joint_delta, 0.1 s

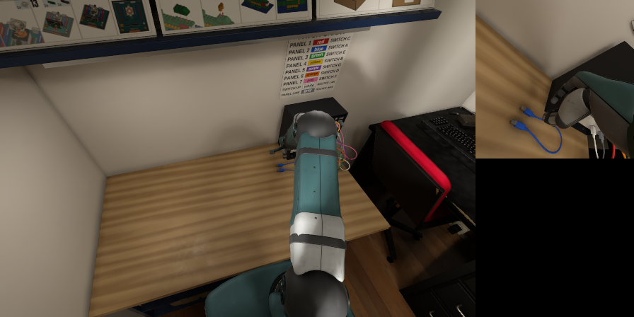R joints 23 65 78 -1 -14, 689 -264 897, -3 -14 -99, 98 -21 0, 14, tips 15 27 124, 15 67 125, 6 43 74. Torso joints 775. Base. Head -15 49. Camera 16 153 1725, 64 -17 -75, -26 -97 0

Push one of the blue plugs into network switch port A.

R493522461516474501t500500500i500500499m500500499 B500500500
